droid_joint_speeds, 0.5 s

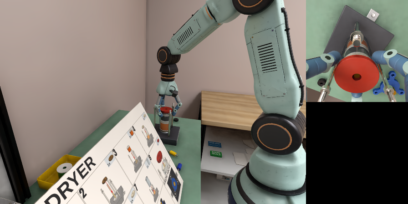R joints 29 4 115 6 53 -33, 336 -187 128, 0 0 -100, 100 2 0, 52, tips 0 -34 146, 29 16 146, -30 17 146. Torso joints 223. Base. Camera 203 543 448, 24 -91 -35, -96 -27 3

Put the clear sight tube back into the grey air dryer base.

[0.00, 0.00, 0.00, 0.00, 0.00, 0.00, 0.50, 0.000, -0.030, 0.003, 0.029, 0.018, 0.004, -0.030, 0.018, 0.004, 0.000, 0.000, 0.000, 0.000]
